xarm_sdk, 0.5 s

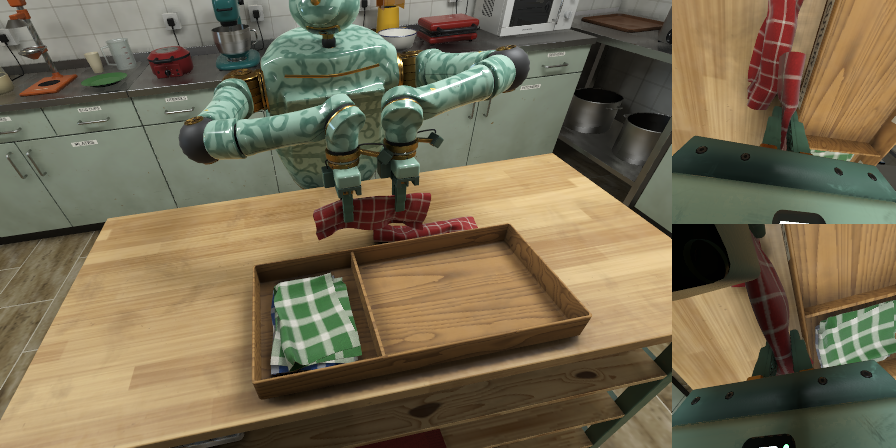R 510 -47 130, 8 1 -100, 100 -2 8, 19. L 507 71 130, 7 0 -100, 100 -2 7, 9. Base. Camera 1117 -160 606, -77 11 -63, 19 98 -6
right.set_servo_cartesian([510.4, -47.0, 129.7, 175.5, -0.5, 88.6])
right.set_gripper_position(145)
left.set_servo_cartesian([507.0, 71.2, 129.6, 175.8, 0.0, 88.7])
left.set_gripper_position(67)
base.move(0.0, 0.0, 0.0)

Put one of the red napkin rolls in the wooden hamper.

right.set_servo_cartesian([509.8, -47.0, 129.9, 175.7, -0.5, 88.5])
right.set_gripper_position(122)
left.set_servo_cartesian([507.1, 71.1, 129.9, 175.7, 0.0, 89.0])
left.set_gripper_position(56)
base.move(-0.1, 22.1, 0.0)
